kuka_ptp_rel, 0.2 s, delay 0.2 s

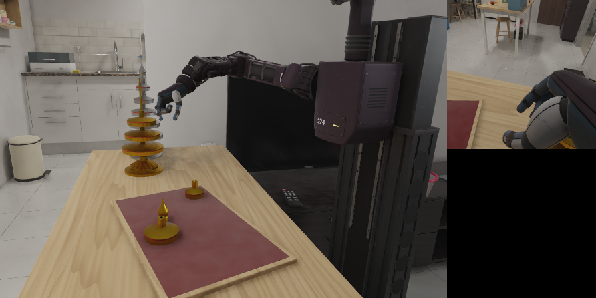R joints 115 71 -112 113 -105 44 -100, 530 -221 197, 17 54 -82, 96 -29 0, 16, tips 13 19 104, 13 59 105, 5 36 62, -8 34 55, -18 33 50. Torso joints 525. Base. Camera 764 722 372, -39 -88 -27, -92 40 2

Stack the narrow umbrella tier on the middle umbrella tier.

PTP_REL {A1 -2.85, A2 -7.90, A3 0.03, A4 -5.01, A5 1.95, A6 -3.86, A7 -2.46}
GRIP(16.3)
